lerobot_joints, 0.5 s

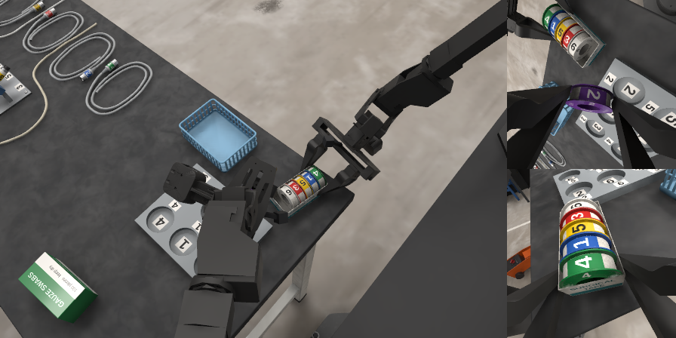R joints 34 27 123 -70 -36 -145, 375 -120 818, 17 78 -60, 98 -20 2, 52. L joints 52 26 86 4 40 64, 397 22 913, 26 -40 -88, -17 88 -45, 45. Camera 182 192 1512, 38 -32 -87, -73 -68 -7
{"right_j1.pos": 34.3, "right_j2.pos": 26.9, "right_j3.pos": 123.0, "right_j4.pos": -69.8, "right_j5.pos": -35.7, "right_j6.pos": -145.1, "right_grip.pos": 78, "left_j1.pos": 52.3, "left_j2.pos": 25.9, "left_j3.pos": 86.1, "left_j4.pos": 3.5, "left_j5.pos": 39.6, "left_j6.pos": 63.6, "left_grip.pos": 68}

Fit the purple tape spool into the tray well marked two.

{"right_j1.pos": 34.3, "right_j2.pos": 27.0, "right_j3.pos": 123.0, "right_j4.pos": -69.8, "right_j5.pos": -35.7, "right_j6.pos": -145.1, "right_grip.pos": 73, "left_j1.pos": 55.5, "left_j2.pos": 25.8, "left_j3.pos": 90.4, "left_j4.pos": -17.0, "left_j5.pos": 38.6, "left_j6.pos": 55.0, "left_grip.pos": 62}
